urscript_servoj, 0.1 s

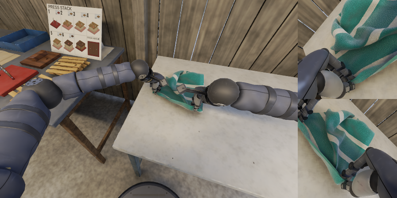R joints 78 57 -82 134 47 -91 87, 462 -200 58, 0 0 -100, 98 -21 0, 0, tips 11 36 125, 24 47 125, 7 53 127, -10 43 56, -22 42 51. L joints 79 19 -87 86 58 -56 36, 598 -44 17, 2 -2 -100, -78 62 -3, 0, tips 14 -36 125, 20 -51 126, 3 -52 126, -13 -47 121, -28 -49 109. Torso joints 557. Base. Head 0 49. Camera 127 0 486, 66 0 -75, 0 -100 0
servoj([1.3530, 0.9887, -1.4247, 2.3301, 0.8154, -1.5929, 1.5110]) # right
rq_move(255) # right
set_thumb([0.011, 0.036, 0.125]) # right
set_index([0.024, 0.047, 0.125]) # right
set_middle([0.007, 0.053, 0.127]) # right
set_ring([-0.010, 0.043, 0.056]) # right
set_little([-0.022, 0.042, 0.051]) # right
servoj([1.3780, 0.3305, -1.5144, 1.5044, 1.0182, -0.9736, 0.6199]) # left
rq_move(254) # left
set_thumb([0.014, -0.036, 0.125]) # left
set_index([0.020, -0.051, 0.126]) # left
set_middle([0.003, -0.052, 0.126]) # left
set_ring([-0.013, -0.047, 0.121]) # left
set_little([-0.028, -0.049, 0.109]) # left
set_torso([0.557])
set_base([0.000, 0.000, 0.0000])
set_head([-0.0011, 0.8497])

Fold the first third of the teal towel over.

servoj([1.3663, 0.9955, -1.4110, 2.3333, 0.8291, -1.5982, 1.5017]) # right
set_thumb([0.021, 0.082, 0.100]) # right
set_index([0.016, 0.027, 0.114]) # right
set_middle([0.003, 0.029, 0.112]) # right
set_ring([-0.010, 0.044, 0.055]) # right
servoj([1.3867, 0.3334, -1.5086, 1.5168, 1.0123, -0.9929, 0.6440]) # left
rq_move(255) # left
set_thumb([0.021, -0.081, 0.100]) # left
set_index([0.019, -0.027, 0.113]) # left
set_middle([0.005, -0.040, 0.119]) # left
set_ring([-0.013, -0.046, 0.121]) # left
set_little([-0.028, -0.050, 0.109]) # left
